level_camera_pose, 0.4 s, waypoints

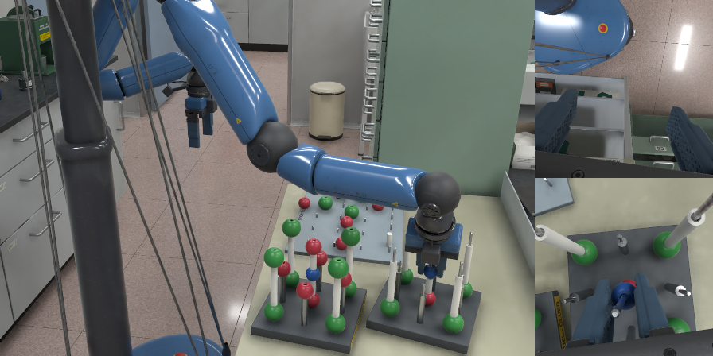R 316 652 1043, 15 90 42, 94 0 -33, 25. L -186 613 1666, 0 100 0, 27 0 96, 94. Base. Camera 761, 0 41 91, 100 0 0
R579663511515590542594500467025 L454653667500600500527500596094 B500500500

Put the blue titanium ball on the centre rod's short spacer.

R579663511515590542594500467037
